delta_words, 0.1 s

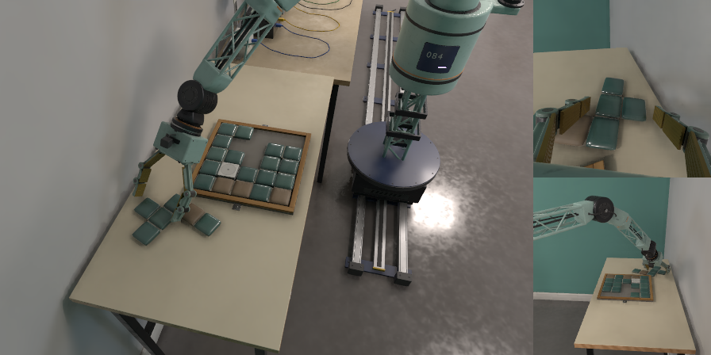R -329 886 628, -40 72 -57, -82 0 58, 147. Base. Camera 915, 0 77 64, 100 1 0

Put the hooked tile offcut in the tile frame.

R down 1 tipaway 0 B500500500
